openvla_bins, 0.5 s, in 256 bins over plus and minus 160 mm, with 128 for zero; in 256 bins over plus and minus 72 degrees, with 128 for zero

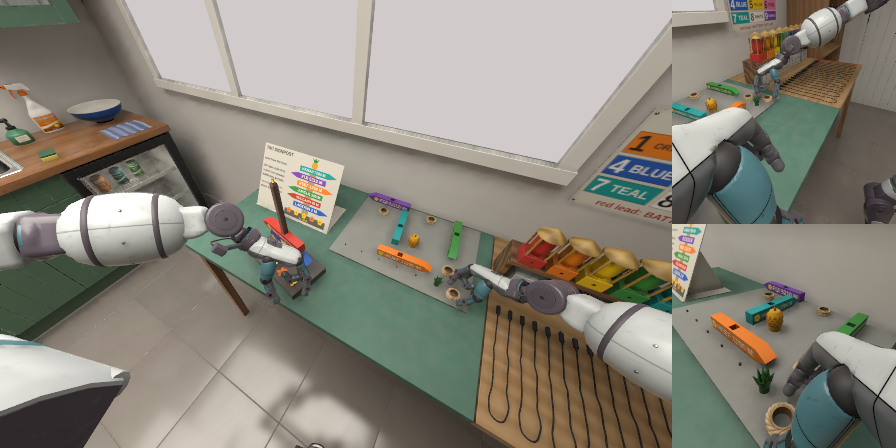R 412 229 767, -47 63 62, -1 -71 71, 34, tips 22 20 153, 22 95 155, 8 54 93. L -122 186 601, 13 95 28, -96 19 -20, 35, tips 21 -20 153, 21 -96 154, 9 -55 93. Base. Head 12 46. Camera 749, 0 -70 -71

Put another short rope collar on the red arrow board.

126 132 132 128 128 128 72 128 129 128 128 127 128 128 128 128 128 128 128 128 128 128 76 128 128 128 128 128 128 128 128 128 128 128 128 128 128
